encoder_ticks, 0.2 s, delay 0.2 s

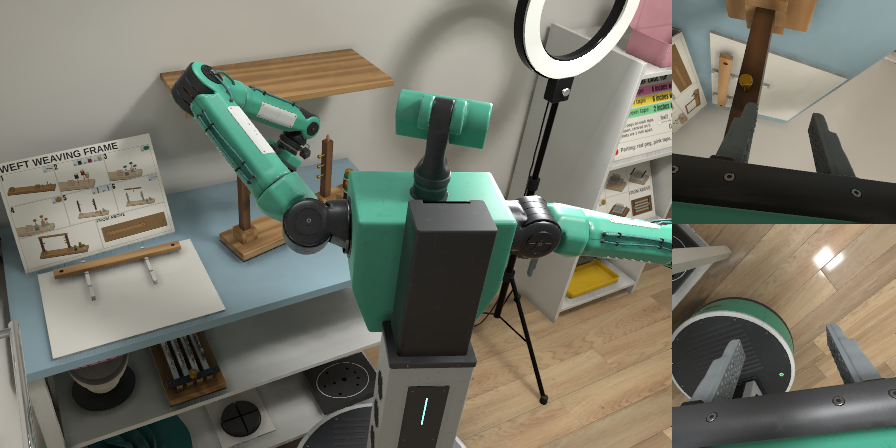R joints 0 81 -24 137 -114 81 -120, 336 -373 6, 0 0 -100, -16 -99 0, 76. L joints -48 141 38 114 112 -101 -2, 450 358 218, -38 55 -74, -82 -57 0, 47. Torso joints 571. Base. Camera -1032 309 1151, 81 -9 -58, -7 -100 5
2051,2967,1778,3609,751,2972,688,76,1506,3654,2477,3340,3327,894,2031,47,571,0,0,2048

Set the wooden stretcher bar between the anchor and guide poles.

2053,2965,1778,3608,751,2975,687,76,1649,3429,2495,3542,3305,962,2081,47,571,0,0,2048
